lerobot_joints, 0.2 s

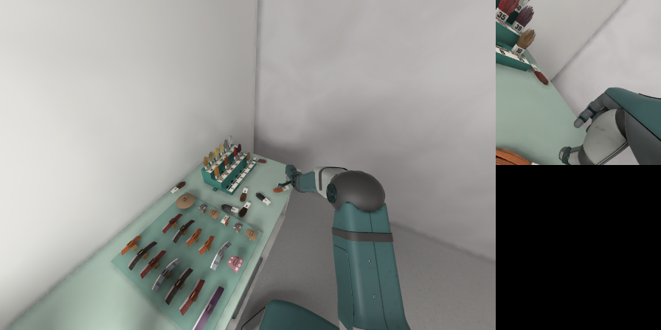R joints -26 47 94 -20 0, 691 323 52, 34 16 -93, 83 40 38, 22, tips 15 21 124, 15 72 126, 6 44 74. Torso joints 478. Base. Head 28 42. Camera 14 213 727, 66 35 -67, 47 -88 0
{"j1.pos": -25.8, "j2.pos": 47.1, "j3.pos": 94.0, "j4.pos": -20.2, "j5.pos": 0.0, "grip.pos": 23, "thumb_x.pos": 15.2, "thumb_y.pos": 20.8, "thumb_z.pos": 124.2, "index_x.pos": 15.5, "index_y.pos": 72.2, "index_z.pos": 125.6, "middle_x.pos": 6.1, "middle_y.pos": 43.7, "middle_z.pos": 74.0, "t1.pos": 477.8, "forward.pos": 0.0, "left.pos": 0.0, "turn_left.pos": 0.0, "pan.pos": 28.1, "tilt.pos": 41.9}

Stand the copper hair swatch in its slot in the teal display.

{"j1.pos": -26.0, "j2.pos": 46.8, "j3.pos": 94.1, "j4.pos": -19.0, "j5.pos": -1.0, "grip.pos": 23, "thumb_x.pos": 15.0, "thumb_y.pos": 21.2, "thumb_z.pos": 124.3, "index_x.pos": 15.4, "index_y.pos": 72.3, "index_z.pos": 125.6, "middle_x.pos": 6.1, "middle_y.pos": 43.7, "middle_z.pos": 74.1, "t1.pos": 477.8, "forward.pos": 0.0, "left.pos": 0.0, "turn_left.pos": 0.0, "pan.pos": 28.1, "tilt.pos": 41.9}
